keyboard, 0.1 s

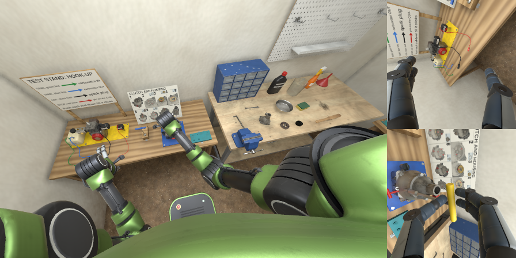R -179 695 513, -24 55 80, -16 -84 52, 15, tips 0 -17 145, 12 15 147, -12 15 146. L -457 686 236, -46 65 61, 39 76 -51, 126, tips 0 75 145, 12 -74 147, -12 -74 147. Base. Head -12 58. Camera 1834, 0 85 53, 100 0 0

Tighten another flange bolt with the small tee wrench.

R> z4 thumb 0 -2 0 index 0 1 0 middle 0 1 0
